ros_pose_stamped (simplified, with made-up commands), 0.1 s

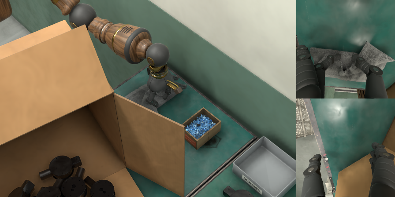R 661 -452 819, 0 0 -100, 0 100 0, 126, tips 0 -75 145, 23 74 147, 0 74 147, -23 74 147. L 644 390 775, 0 1 -100, 3 -100 -1, 27, tips 0 25 145, 23 -97 134, 0 -19 146, -23 -103 129. Camera 1477 -308 2166, -49 38 -79, 66 75 -6
right_pose: {position: {x: 0.6608, y: -0.4523, z: 0.8194}, orientation: {x: 0.000, y: -1.000, z: 0.000, w: 0.000}}
right_gripper: {position: 0.1261}
right_thumb: {thumb_x: 0.0000, thumb_y: -0.0753, thumb_z: 0.1451}
right_index: {index_x: 0.0230, index_y: 0.0736, index_z: 0.1467}
right_middle: {middle_x: 0.0000, middle_y: 0.0736, middle_z: 0.1467}
right_ring: {ring_x: -0.0230, ring_y: 0.0736, ring_z: 0.1467}
left_pose: {position: {x: 0.6435, y: 0.3900, z: 0.7752}, orientation: {x: -1.000, y: -0.016, z: -0.001, w: 0.005}}
left_gripper: {position: 0.0271}
left_thumb: {thumb_x: 0.0000, thumb_y: 0.0253, thumb_z: 0.1451}
left_index: {index_x: 0.0230, index_y: -0.0971, index_z: 0.1339}
left_middle: {middle_x: 0.0000, middle_y: -0.0195, middle_z: 0.1463}
left_ring: {ring_x: -0.0230, ring_y: -0.1025, ring_z: 0.1292}

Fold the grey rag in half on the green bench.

right_pose: {position: {x: 0.6609, y: -0.4526, z: 0.8191}, orientation: {x: 0.000, y: -1.000, z: 0.000, w: 0.000}}
left_pose: {position: {x: 0.6418, y: 0.3890, z: 0.7747}, orientation: {x: -1.000, y: -0.017, z: -0.001, w: 0.005}}
left_gripper: {position: 0.0407}
left_thumb: {thumb_x: 0.0000, thumb_y: 0.0339, thumb_z: 0.1441}
left_index: {index_x: 0.0230, index_y: -0.1011, index_z: 0.1309}
left_middle: {middle_x: 0.0000, middle_y: -0.0247, middle_z: 0.1463}
left_ring: {ring_x: -0.0230, ring_y: -0.1024, ring_z: 0.1293}
